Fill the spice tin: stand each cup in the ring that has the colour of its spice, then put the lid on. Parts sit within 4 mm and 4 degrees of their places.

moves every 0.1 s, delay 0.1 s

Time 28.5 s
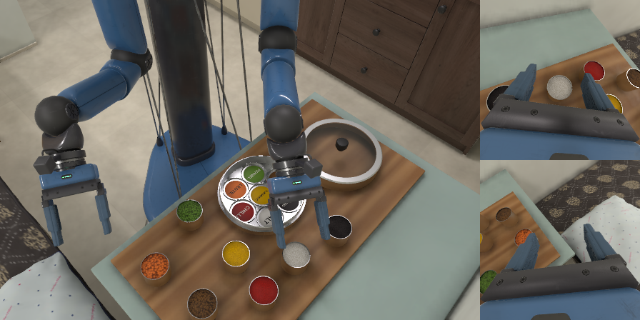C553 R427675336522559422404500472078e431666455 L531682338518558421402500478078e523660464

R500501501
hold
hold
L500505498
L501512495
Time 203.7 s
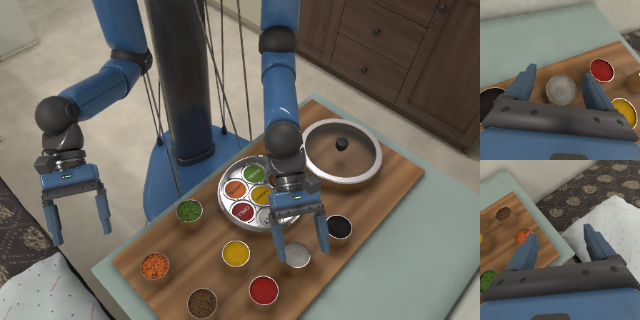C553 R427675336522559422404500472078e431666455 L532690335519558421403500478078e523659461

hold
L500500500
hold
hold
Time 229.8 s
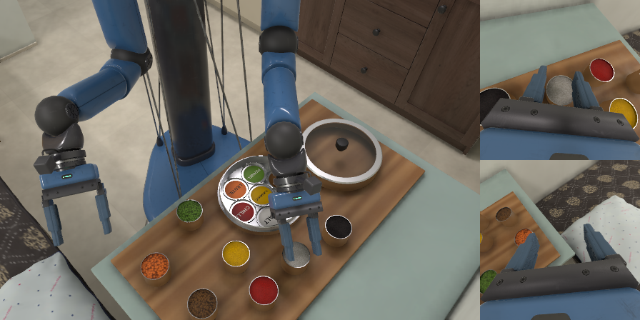C553 R427675336522559422404500472078e431666455 L532689334518558420402500478045e523659461

L498478507
L498489508
L499501507
L500504504
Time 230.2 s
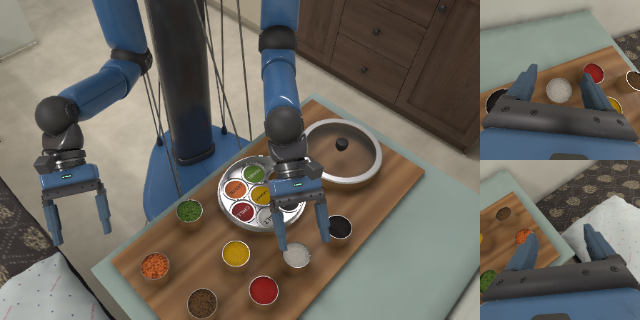C553 R427675336522559422404500472078e431666455 L531682337518558420402500478075e523659463

hold
hold
L500507497
L501513494
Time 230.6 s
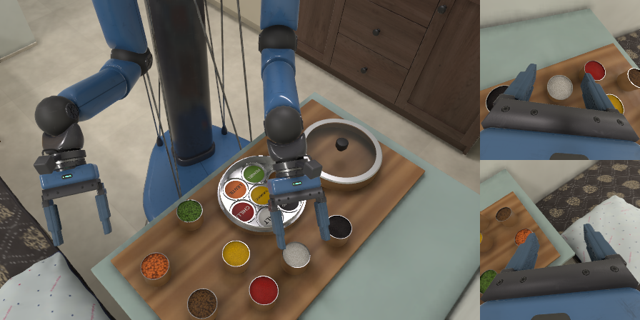C553 R427675336522559422404500472078e431666455 L531683338518558420402500478078e523660464

L502514493
L502512494
L501509496
L500506498500500500467
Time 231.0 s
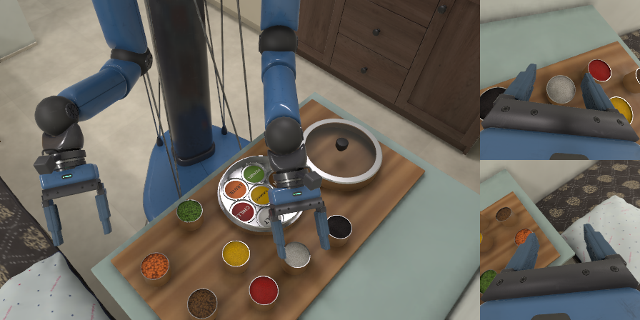C553 R427675336522559422404500472078e431666455 L532688335518558420402500478078e523659462

L500503499
L500502499
hold
hold
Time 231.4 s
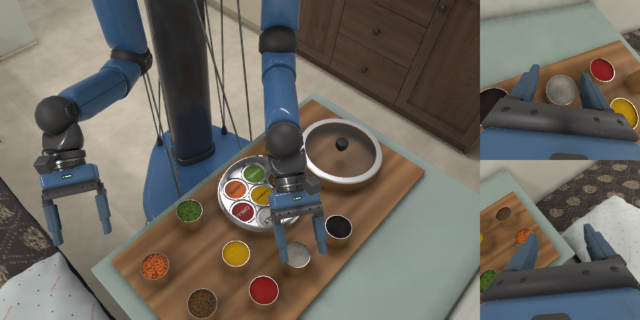C553 R427675336522559422404500472078e431666455 L532690334518558420402500478068e523659461

hold
hold
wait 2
L500492500
L500484501500500500533
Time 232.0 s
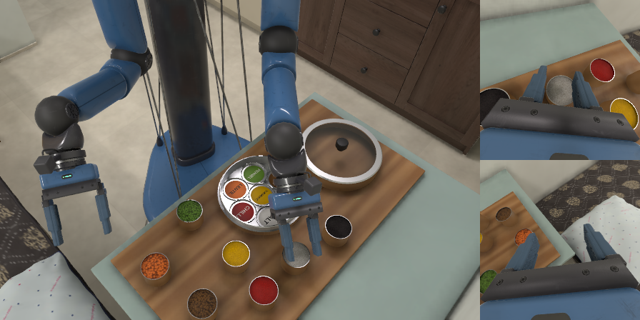C553 R427675336522559422404500472078e431666455 L532690334518558420402500478045e523659461

L499478505
L498478508
L498489508
L499501506
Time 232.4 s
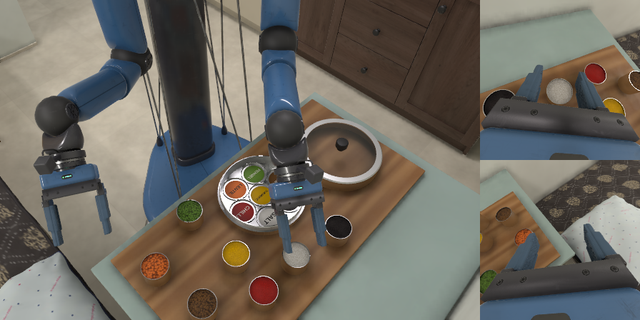C553 R427675336522559422404500472078e431666455 L531682336518558420402500478064e523659462

L500504503
L500502501
hold
hold
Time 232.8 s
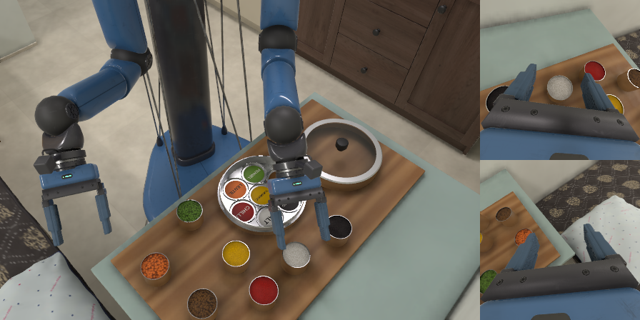C553 R427675336522559422404500472078e431666455 L531683338518558420402500478078e523660464

L500506498
L501513495
L502514493
L502512494
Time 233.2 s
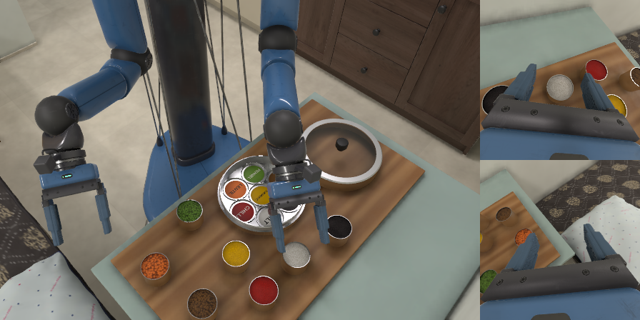C553 R427675336522559422404500472078e431666455 L531686337518558420402500478078e523659463

L501509496
L500506498500500500467
L500503498
L500502499
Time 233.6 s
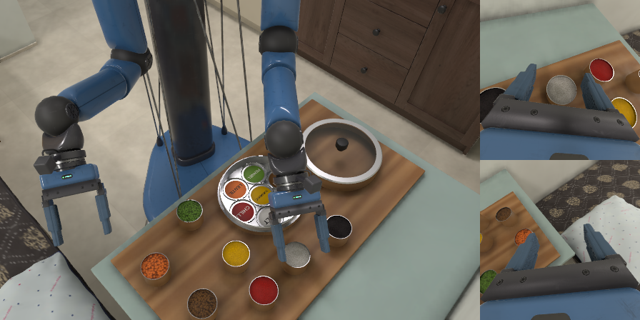C553 R427675336522559422404500472078e431666455 L532690335518558420402500478078e523659461

hold
hold
hold
hold
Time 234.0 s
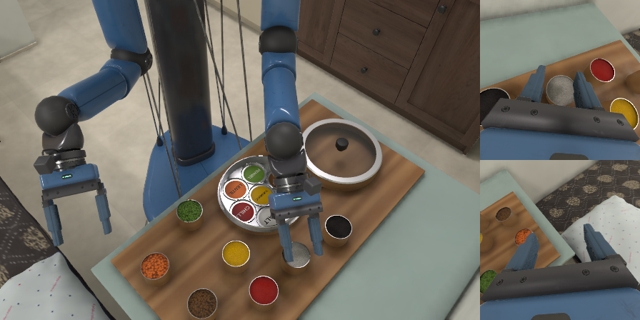C553 R427675336522559422404500472078e431666455 L532690334518558420402500478045e523659461

hold
hold
L500492500
L500484501500500500533
L499479504
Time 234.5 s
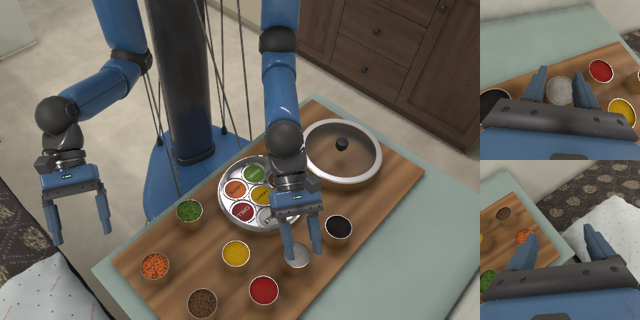C553 R427675336522559422404500472078e431666455 L532688334518558420402500478045e523659461

L498478508
L498489508
L499501506
L500504503
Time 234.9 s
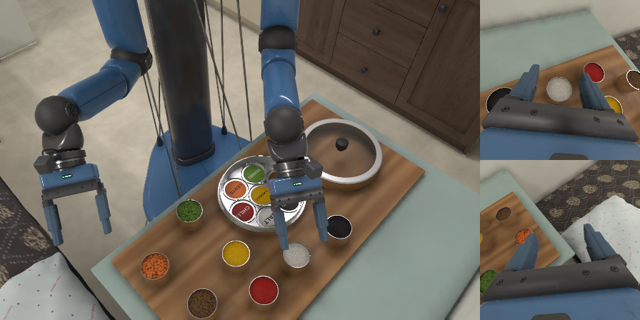C553 R427675336522559422404500472078e431666455 L531682337518558420402500478076e523659463

hold
hold
hold
L500506498
L501513495
